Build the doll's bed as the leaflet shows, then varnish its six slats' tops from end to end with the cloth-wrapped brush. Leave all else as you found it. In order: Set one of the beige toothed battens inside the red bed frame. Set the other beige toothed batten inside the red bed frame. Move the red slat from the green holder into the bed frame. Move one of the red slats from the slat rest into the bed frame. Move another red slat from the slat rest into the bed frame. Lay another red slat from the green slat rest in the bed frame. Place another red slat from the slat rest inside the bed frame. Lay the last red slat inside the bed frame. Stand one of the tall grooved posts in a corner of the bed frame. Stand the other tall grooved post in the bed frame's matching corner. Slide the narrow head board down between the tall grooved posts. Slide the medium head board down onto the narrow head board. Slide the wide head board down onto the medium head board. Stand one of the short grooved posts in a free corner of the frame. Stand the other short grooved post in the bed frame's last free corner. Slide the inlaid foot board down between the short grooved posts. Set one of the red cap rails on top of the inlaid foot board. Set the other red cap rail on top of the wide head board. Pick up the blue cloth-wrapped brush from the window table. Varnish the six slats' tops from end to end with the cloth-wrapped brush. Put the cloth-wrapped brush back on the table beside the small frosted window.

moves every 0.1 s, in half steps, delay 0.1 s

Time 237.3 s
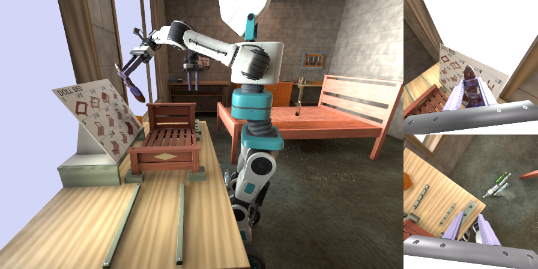C521 R486543591500600500585500553044e549490632 L410512479453565440421500561039e481472456

L580550412514440492500e506472455
L583570427512446496500e506478451
L582584441511450498500e498502444
L581590449511454498500e492522437
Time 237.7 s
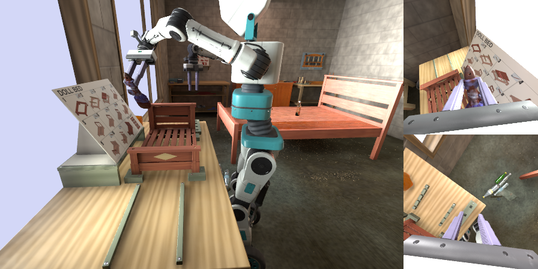C521 R486543591500600500585500553044e549489632 L427522460484572433403499522039e483465446

L573590459511458498500e490530441
L547584494507472498500e485536482
L516574536503488499500e483540528
L500562564e485540558
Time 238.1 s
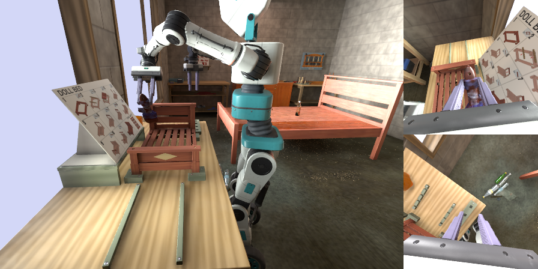C521 R486543591500600500585500553044e549489632 L441539452503577436400499495039e480471436

L496550569
L495536558502500501500
L496524539
L497512520
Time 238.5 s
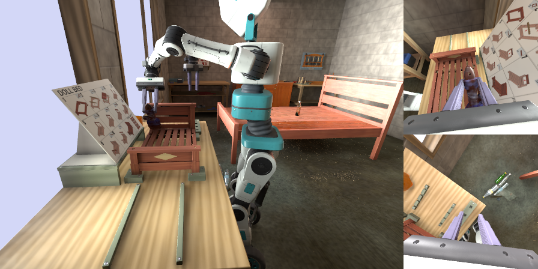C521 R486543592500600500585500553044e549489632 L442552465505577436400500492039e478480449

L500504506
L500500500
hold
hold
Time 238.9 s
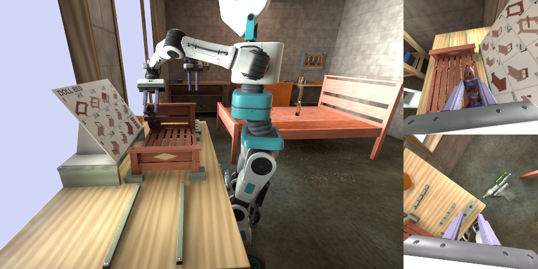C521 R486543591500600500585500553044e549489632 L441554469505577437400500492039e478481451

hold
L499508504
L500516506
L501518498
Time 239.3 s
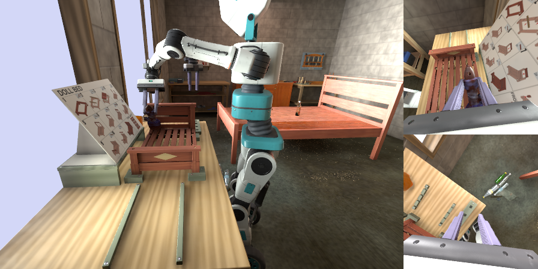C521 R486543591500600500585500553044e549489632 L441555469505577437400500492039e478481452

L502514484
L503510465
L504504448
L505502436
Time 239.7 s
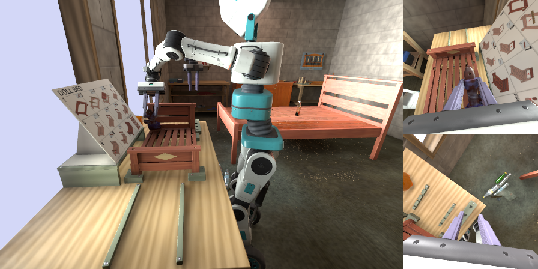C521 R486543592500600500585500553044e549489632 L441558466505578437400500492039e477482448

L507502426
L506500415
L508500405
L509500403
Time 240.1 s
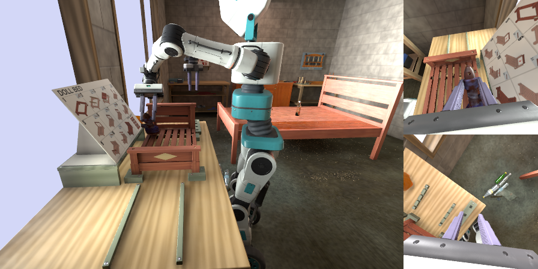C521 R486543592500600500585500553044e549489632 L443558450505578437400500492039e478479433

L509500403e524484426
L509498403
L510500405
L508500409
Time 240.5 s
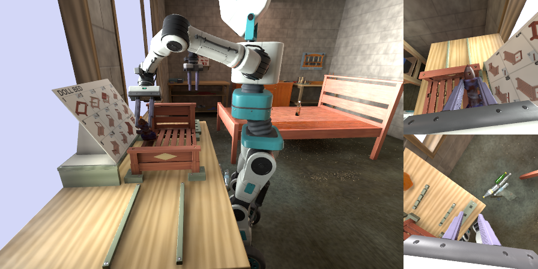C521 R486543591500600500585500553044e549489632 L444558428505578437400500492039e483476415

L506496421
L507484460
R500500500 L504472506
L505476562
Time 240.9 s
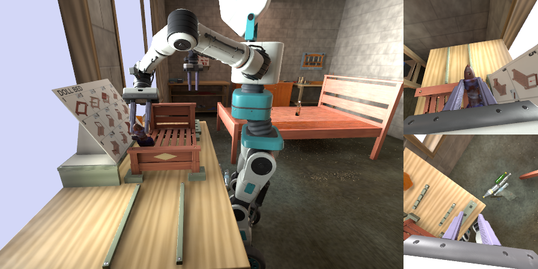C521 R486543591500600500585500553044e549489632 L446557412505578437400500492039e489476403

L506490605498500499500
L508498627
L508500633498500499500e464498606
L510500634
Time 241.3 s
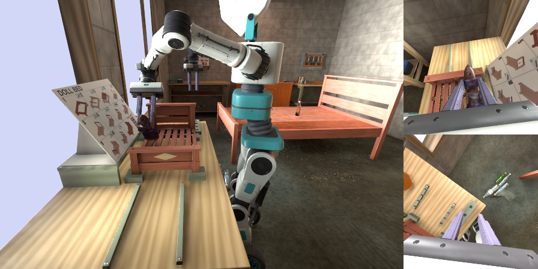C521 R486543591500600500585500553044e549489632 L447554428505577436400500492039e483475417

L509500629
L508502616500500500500
L506502598
L505510572
